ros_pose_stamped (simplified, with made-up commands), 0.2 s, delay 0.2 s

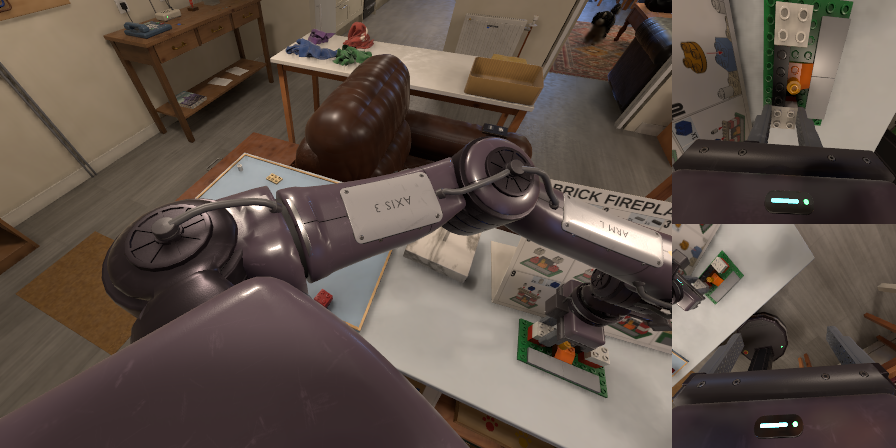R 471 -304 352, 3 -1 -100, -10 -100 1, 110. L 565 -41 45, 1 0 -100, -88 -47 -1, 30. Base. Head 54 50. Camera 99 60 631, 37 52 -77, 81 -59 0
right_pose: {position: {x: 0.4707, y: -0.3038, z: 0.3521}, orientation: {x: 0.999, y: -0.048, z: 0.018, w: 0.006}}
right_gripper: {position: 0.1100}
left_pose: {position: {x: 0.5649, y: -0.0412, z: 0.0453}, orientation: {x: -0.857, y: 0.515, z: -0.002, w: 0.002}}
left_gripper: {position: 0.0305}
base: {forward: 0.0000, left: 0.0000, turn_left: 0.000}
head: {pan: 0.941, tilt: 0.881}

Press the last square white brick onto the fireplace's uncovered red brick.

right_pose: {position: {x: 0.4717, y: -0.3039, z: 0.3520}, orientation: {x: 0.999, y: -0.048, z: 0.017, w: 0.006}}
left_pose: {position: {x: 0.5647, y: -0.0408, z: 0.0441}, orientation: {x: -0.857, y: 0.515, z: 0.001, w: 0.000}}
left_gripper: {position: 0.0455}
base: {forward: 0.0000, left: 0.0001, turn_left: 0.001}
head: {pan: 0.940, tilt: 0.880}
